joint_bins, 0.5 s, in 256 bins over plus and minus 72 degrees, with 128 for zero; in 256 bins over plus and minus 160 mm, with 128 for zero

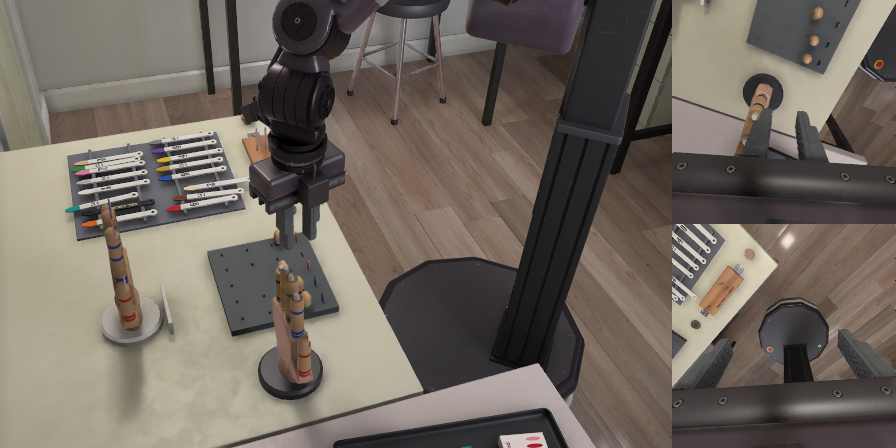R joints 155 -5 -135 97 -28 59 -161, 442 36 1144, 0 0 -100, 0 -100 0, 110. L joints 15 138 -62 110 -38 31 -120, 209 607 990, 0 0 -100, -54 -84 0, 24. Torso joints 739. Base. Camera -82 1253 1626, 26 -71 -66, -93 -37 3

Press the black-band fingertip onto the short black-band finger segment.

128 128 128 128 128 128 128 255 124 104 133 138 128 98 164 56 128 128 128 128
